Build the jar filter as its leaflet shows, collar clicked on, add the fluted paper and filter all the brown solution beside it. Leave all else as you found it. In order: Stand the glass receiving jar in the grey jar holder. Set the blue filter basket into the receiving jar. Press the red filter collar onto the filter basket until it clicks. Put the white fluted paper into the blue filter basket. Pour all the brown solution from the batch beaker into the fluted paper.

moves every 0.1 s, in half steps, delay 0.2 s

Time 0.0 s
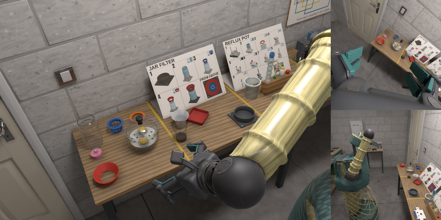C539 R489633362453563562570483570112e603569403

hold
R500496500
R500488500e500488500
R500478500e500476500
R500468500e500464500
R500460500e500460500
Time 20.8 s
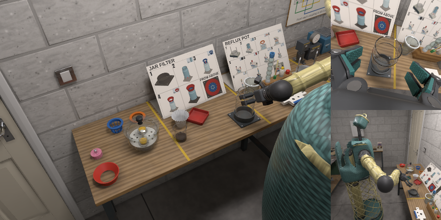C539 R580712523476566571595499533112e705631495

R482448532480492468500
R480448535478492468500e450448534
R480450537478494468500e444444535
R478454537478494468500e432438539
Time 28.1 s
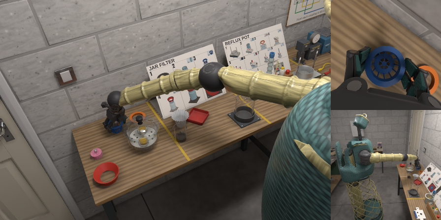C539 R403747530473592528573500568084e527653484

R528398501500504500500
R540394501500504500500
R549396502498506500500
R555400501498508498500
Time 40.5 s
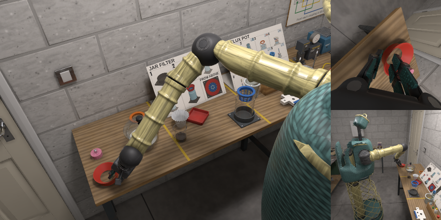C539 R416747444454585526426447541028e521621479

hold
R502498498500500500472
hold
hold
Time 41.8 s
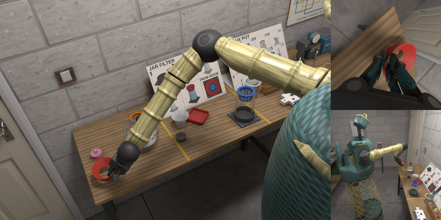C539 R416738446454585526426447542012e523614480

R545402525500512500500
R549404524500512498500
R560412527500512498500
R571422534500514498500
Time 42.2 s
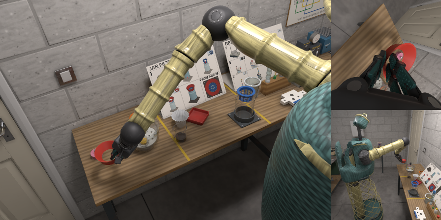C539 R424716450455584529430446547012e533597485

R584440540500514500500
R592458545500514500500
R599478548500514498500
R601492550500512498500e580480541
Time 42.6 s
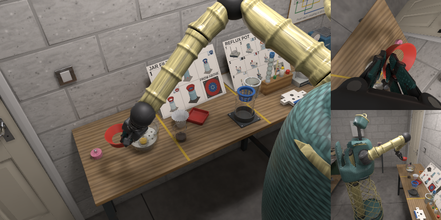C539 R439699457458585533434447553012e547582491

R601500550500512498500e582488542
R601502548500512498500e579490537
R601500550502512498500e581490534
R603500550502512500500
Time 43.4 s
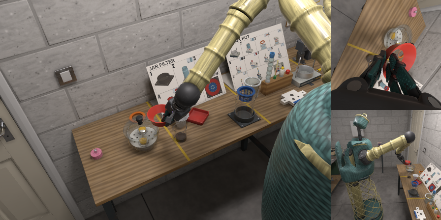C539 R482696477464584540445446564012e583575507

R603500548500512498500e605504521
R603502550502512500500e609510519
R601500550502512500500e610510513
R601500548500512498500e614510508
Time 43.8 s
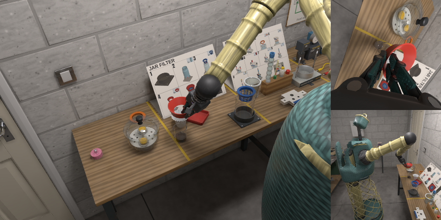C539 R504696487469585542450447569012e605575512

R601500548500512498500
R601500548500512500500
R601500548502514500500
R601500548502514498500
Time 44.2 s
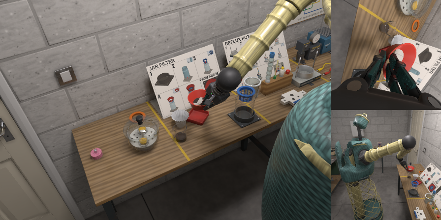C539 R526697498472585545456447573012e631578514

R601500548502512498500e634534479
R601500548500512498500
R603500550500512498500
R599498550502512498500
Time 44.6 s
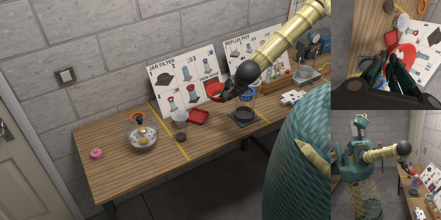C539 R548697508476585547463447576012e659583510

R590498545502512500500e627572454
R581498538502512500500e617582451
R564506530502510498500e588578461
R543516521502508498500e552560477
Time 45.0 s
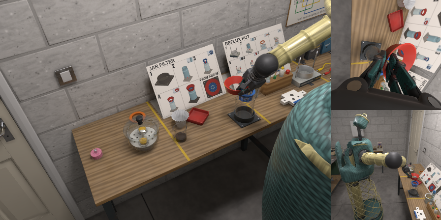C539 R567697517479585549468447579012e689596501

R522520513
R507516505
R502508500500502498500
hold
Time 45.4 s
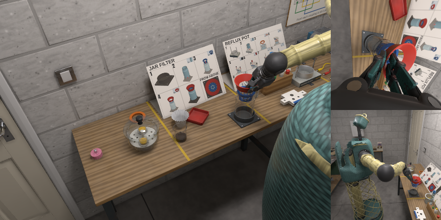C539 R579699523483585550473447580012e702610495

hold
hold
hold
R498498498
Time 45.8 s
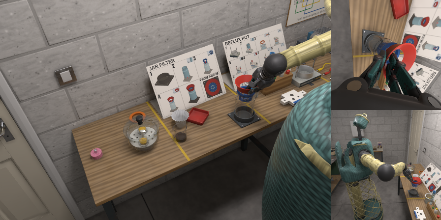C539 R580701523484585550474447581012e702609495

R498502498
R497514494496500502500
R497526492494500503500
R498528496
R498522498498500500500
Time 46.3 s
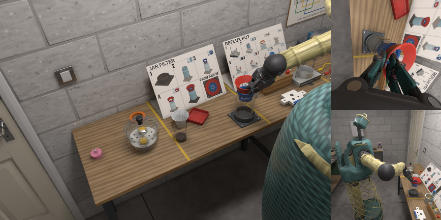C539 R579702523483585549474448581012e701609496

hold
hold
hold
R500502500500500500516
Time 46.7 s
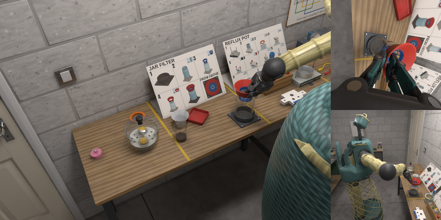C539 R579706523483586548474449582012e699609497

hold
hold
hold
hold
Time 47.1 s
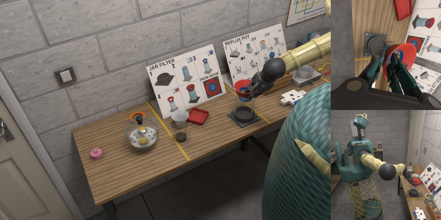C539 R579707523483586548474449582027e699609497

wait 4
R498498498
hold
hold
R500496498500500500503
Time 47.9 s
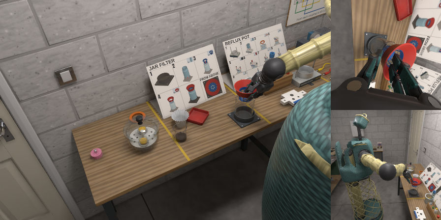C539 R579706523483586548474449582028e699609497

R502478488498500500503
R506462481498500498509
R503464492492500497500
R497480508483500492525
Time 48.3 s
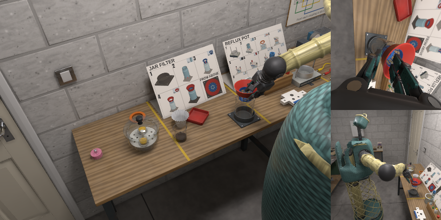C539 R579704521483587547474450583031e700609496

R489492528472500489500
R485496538466500486521e446428521
R483494540464500486500e438438524
R485492538464500486519
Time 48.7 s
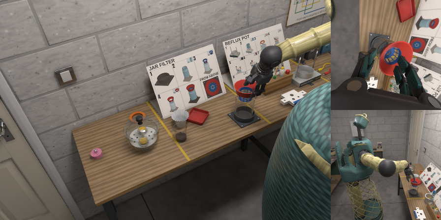C539 R578700524488594533472465589060e698603496

R486492536466500488500
R486496532470500490506
R491512523479500495500
R496526513488500498500
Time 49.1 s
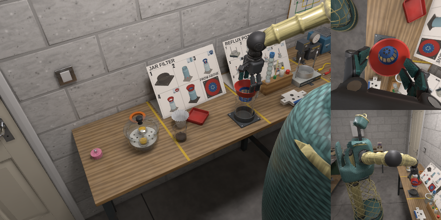C539 R576699531497599511470489595087e685591501

R500530504
R500526498
R498524498
R500530498
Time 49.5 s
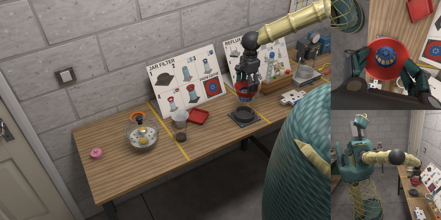C539 R575703535500600500469500595090e678590505

R500534498
R500536500
hold
hold
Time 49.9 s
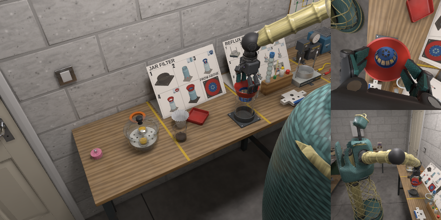C539 R575704535500600501469499595094e677590506

R500514500498500500504
R500490500498500500490
R494450501500498502483
R487416496502494504460
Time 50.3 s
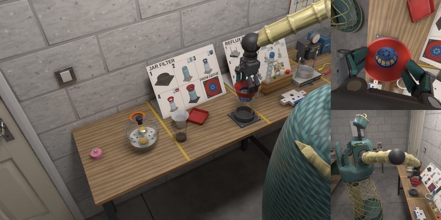C539 R575705535500600500469500595099e677591506

R466410486509488507460
R439426479513480508460
R413458479513478510481
R396486477513478510500
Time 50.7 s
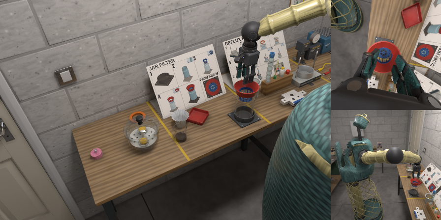C539 R570689533496600504463494593039e680587503

R392500473513476510500
R392502471514476512500
R394512471516476514500
R398526474516474514500
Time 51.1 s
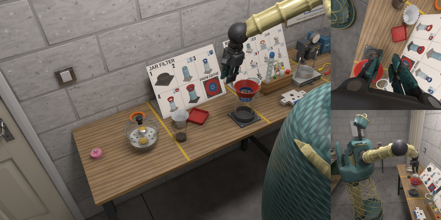C539 R548685529488598513449483584026e665578506

R405546478516474516500
R413562479516474516500
R427578481516474514500
R439588483516474514500e437552532
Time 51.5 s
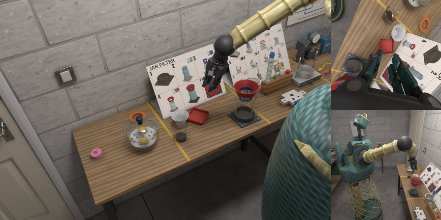C539 R527692524475595521437468570026e646575510

R448594486514476514500e450570534
R454594488512478515500e458578533
R463580491511482511500e469572528
R473560491509486509500
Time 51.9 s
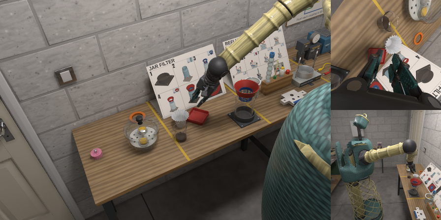C539 R513711520463589525428455554026e631584516

R483534494505492507500
R494518497502496504500
hold
hold
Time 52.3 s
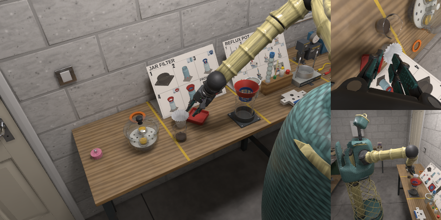C539 R508722519456586526427449545026e625596521

hold
hold
R491524505
R479548511
R469562514
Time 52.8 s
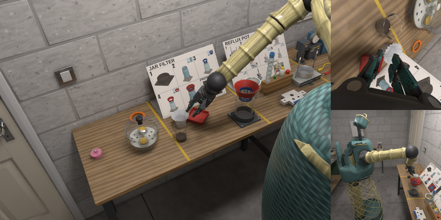C539 R508722519456586526427449544026e625597521

R468560516
R475548513
R483534510
R491518505
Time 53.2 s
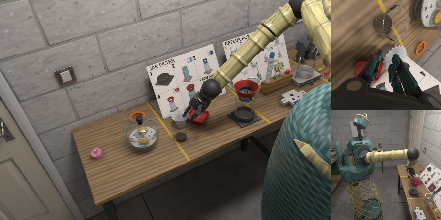C539 R502734522456586526427449545026e617605523

hold
hold
R502498498500500500481
hold
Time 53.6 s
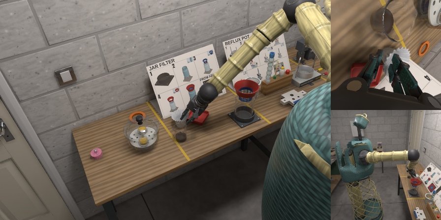C539 R500739524456586526427449545026e613609523

hold
hold
hold
hold
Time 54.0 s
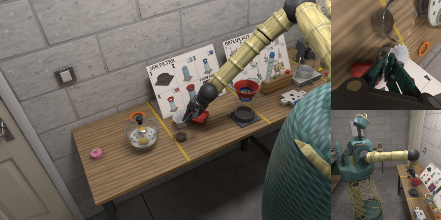C539 R500739524456586526427449545005e613609523

R498472498e508482497
R500440500e515460492
R510412501502504500500
R522402499500508500500
R532396500500512500500
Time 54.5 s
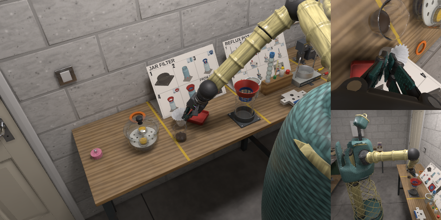C539 R500733524456586526427449544005e615605523

R538398501500516498500
R540398501500518498500e560440477
R540398501500520500500
R542398501500520500500
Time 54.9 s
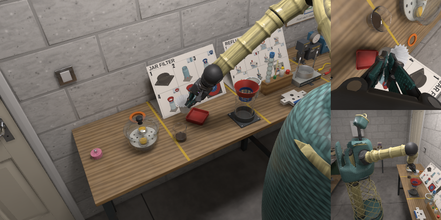C539 R506711524458585530431448550005e626589519

R544400501500518498500
R551402502500518498500
R559410501500520498500e575466469
R575422503500522498500e587482469
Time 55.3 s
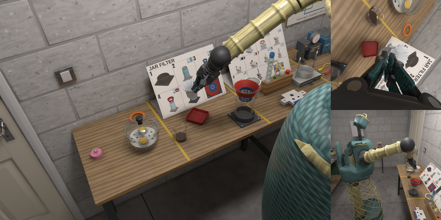C539 R514692524461585535438448558005e640578513

R589438503500522498500e597496468
R599460504500522498500
R607478503500522498500
R611492502500520498500
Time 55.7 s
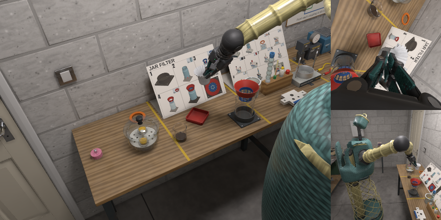C539 R531673524468585541448448568005e659574506

R611498502500520498500
R611502502500520498500
R605504503500518498500e613604466
R593526503500518498500
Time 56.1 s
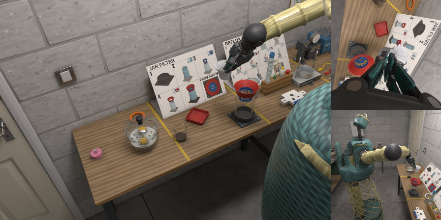C539 R551670525473586544457448574005e684584499

R579550502502520498500
R553560502502518498500e541594489
R528556499500514498500e518564498
R512540499e499532504
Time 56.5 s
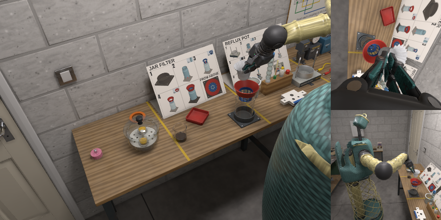C539 R573673525479586547467448579005e705609492

R502520500500504498500e499510504
R500508498e497502504
Re496502502
hold
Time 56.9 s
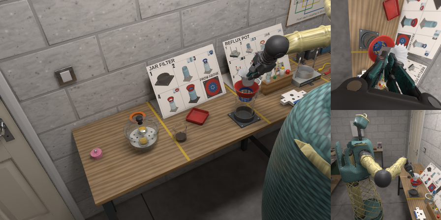C539 R578683525483586549473449581005e707618492

hold
R497518494
R497538492
R497550494
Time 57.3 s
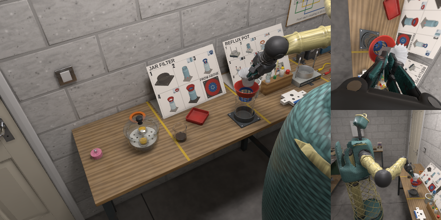C539 R579684525484586549473449582005e707618492

R498552500
R496548502
R496542502
R498532502
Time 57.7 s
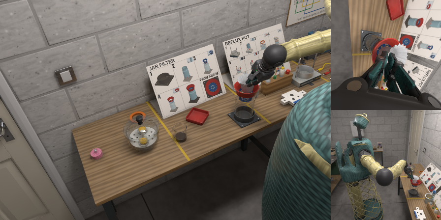C539 R578693525484586549473449582005e704616494

R498524502
R498514500
hold
hold
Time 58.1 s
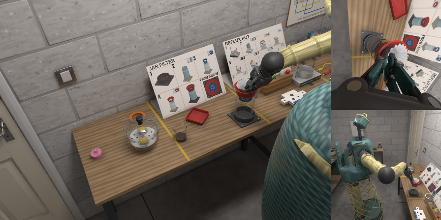C539 R578701526484586549474449582005e701614496

hold
R498496502500500500508
R499494506
R499496504
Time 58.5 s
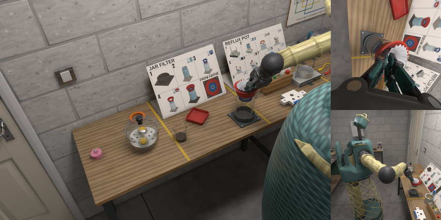C539 R578702526484586549473449582005e701614497

hold
hold
R501478490
R504458481
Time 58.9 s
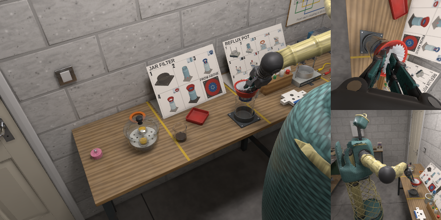C539 R577701526484586549473449582013e701614497

R503446475500500500503
R493448475498502502516
R463468474493504509500
R430488474490504515519
